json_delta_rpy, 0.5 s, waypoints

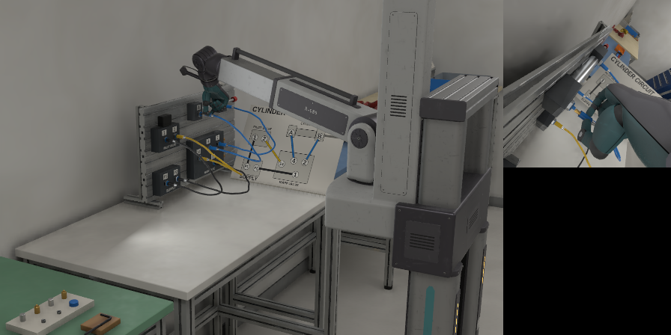R 737 -245 277, 7 18 -98, 1 -98 -18, 0, tips 18 37 104, 19 58 105, 7 32 70, -8 28 64, -17 31 56. Base. Camera -571 1953 809, 44 -85 -27, -89 -46 0

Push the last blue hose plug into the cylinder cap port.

{"arm": {"position": {"x": 0.0, "y": 0.0, "z": 0.1}, "thumb": {"thumb_x": 1.0, "thumb_y": 6.0, "thumb_z": -4.0}, "index": {"index_x": 2.0, "index_y": -9.0, "index_z": -6.0}, "middle": {"middle_x": 0.0, "middle_y": 0.1, "middle_z": 0.3}, "ring": {"ring_x": -0.5, "ring_y": 0.2, "ring_z": -1.6}, "little": {"little_x": 0.7, "little_y": 0.8, "little_z": 0.4}}, "base": {"forward": 0.2, "left": -0.3, "turn_left": 0.0}}
